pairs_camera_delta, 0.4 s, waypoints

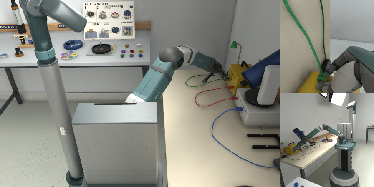R 495 -90 1483, 76 53 37, -2 -55 83, 4, tips 17 34 123, 16 60 125, 7 45 63. Base. Camera 843, -3 -82 -57

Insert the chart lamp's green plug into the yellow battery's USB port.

position x=+11 y=+2 z=-3 rotation rx=+0.2 ry=+0.5 rz=+0.0 grip=-4 thumb thumb_x=+2 thumb_y=+35 thumb_z=-17 index index_x=+7 index_y=-37 index_z=-21 middle middle_x=+0 middle_y=+0 middle_z=+1 | base forward=+0 left=+0 turn_left=+0.0
